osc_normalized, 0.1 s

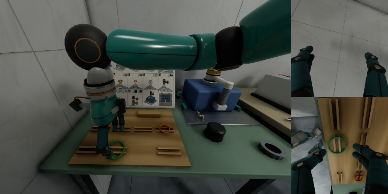R 398 -47 42, 1 -2 -100, 88 -48 1, 67, tips 0 -43 145, 12 41 147, -12 41 146. L 357 34 901, 91 40 -10, 0 -23 -97, 126, tips 0 75 145, 12 -74 147, -12 -74 147. Base. Head -27 29. Camera 186 -42 285, 78 -40 -48, -46 -89 0

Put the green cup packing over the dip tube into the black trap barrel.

[-0.006, 0.003, -0.013, 0.000, 0.000, 0.000, -0.07, 0.000, 0.000, 0.000, 0.000, 0.000, 0.000, 0.000, 0.000, 0.000, 0.000, 0.000, 0.000, 0.000, 0.000, 0.000, -1.00, 0.000, 0.000, 0.000, 0.000, 0.000, 0.000, 0.000, 0.000, 0.000, 0.000, 0.000, 0.000, 0.000, 0.000]
